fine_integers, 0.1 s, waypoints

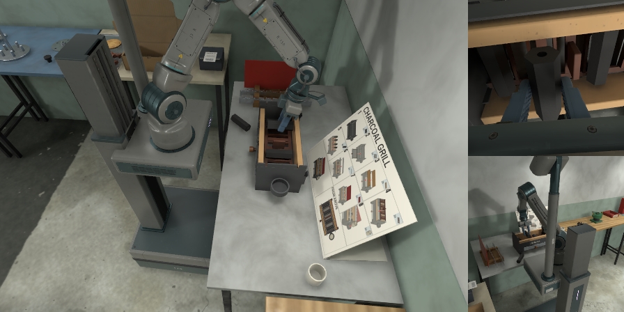R 451 71 143, -25 -8 -96, 4 -100 8, 35. Base. Camera 373 -680 857, -8 63 -77, 99 12 0
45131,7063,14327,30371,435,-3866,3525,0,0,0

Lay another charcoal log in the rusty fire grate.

45164,7097,9605,30249,580,-4017,3027,-16,1,-3
